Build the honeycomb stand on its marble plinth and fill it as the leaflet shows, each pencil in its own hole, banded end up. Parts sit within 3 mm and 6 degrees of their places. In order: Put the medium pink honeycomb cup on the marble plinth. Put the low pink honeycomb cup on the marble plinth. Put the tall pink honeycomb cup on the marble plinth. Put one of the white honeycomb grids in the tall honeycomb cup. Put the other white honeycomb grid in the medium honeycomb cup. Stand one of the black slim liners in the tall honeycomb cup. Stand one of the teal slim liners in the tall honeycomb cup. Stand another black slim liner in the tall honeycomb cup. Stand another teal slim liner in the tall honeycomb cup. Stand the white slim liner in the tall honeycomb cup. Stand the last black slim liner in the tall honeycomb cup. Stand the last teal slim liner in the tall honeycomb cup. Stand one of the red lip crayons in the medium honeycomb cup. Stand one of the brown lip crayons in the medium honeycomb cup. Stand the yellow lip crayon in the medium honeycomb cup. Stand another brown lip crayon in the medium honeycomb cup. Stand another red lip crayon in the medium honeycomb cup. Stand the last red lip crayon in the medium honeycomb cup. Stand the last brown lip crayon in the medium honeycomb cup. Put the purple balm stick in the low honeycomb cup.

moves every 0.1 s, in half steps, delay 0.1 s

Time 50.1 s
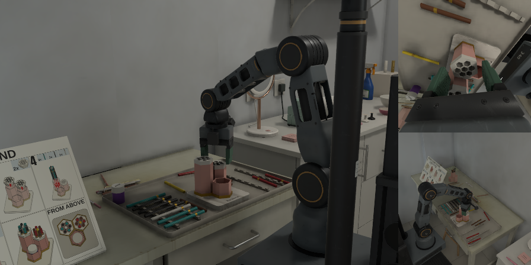C514 R504608575500600501595500468066e555522518

R492484498502506501492
R480468496503514499500
R455456487504522497500
R428456478505528496500
R411468466506530497492
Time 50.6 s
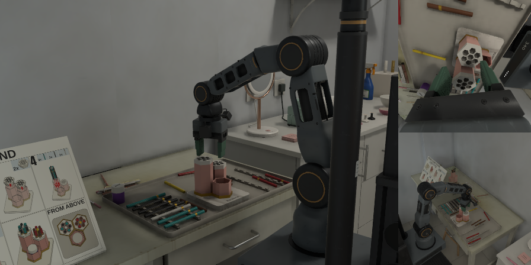C514 R495599572502600503589500454058e554522517

R409486458506530497500
R417512451505528496492
R431538447505528496500
R456564447505526498492
R478582448504522500500
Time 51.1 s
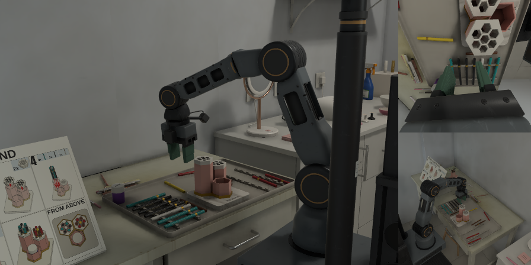C514 R476605559507599507574500432036e542525518

R500590453503516499492
R512588461501512498500
R514572474500508500492
R509550487
R505524496
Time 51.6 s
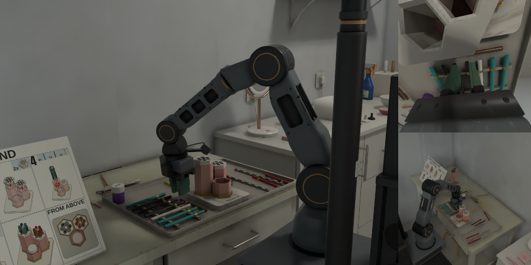C514 R477624551509599508566500425020e537527518

R501508498
hold
hold
R501512498500504500500
R502522496501508498500
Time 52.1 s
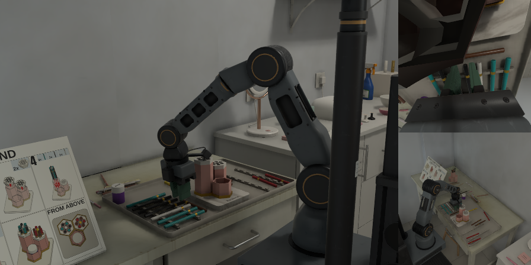C514 R477626550508599508566500425020e536528518

R501526498
R500522500
hold
R500504500
R500500500
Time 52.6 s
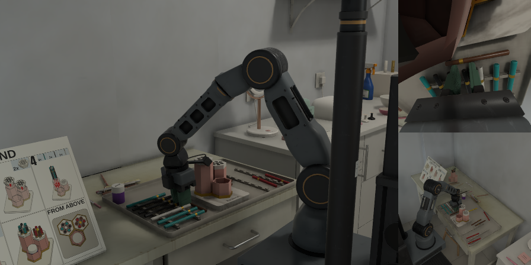C514 R477631550510599508564500423020e533529519

hold
R500500500499500502496
hold
R500500500500500500496
R500498500500500500496
hold
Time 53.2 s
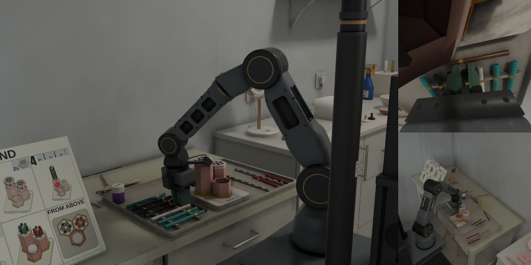C514 R477632550509599508564500423016e534529519

R500500500500500500496
hold
R500500500500500500497
hold
R500500500500500500497
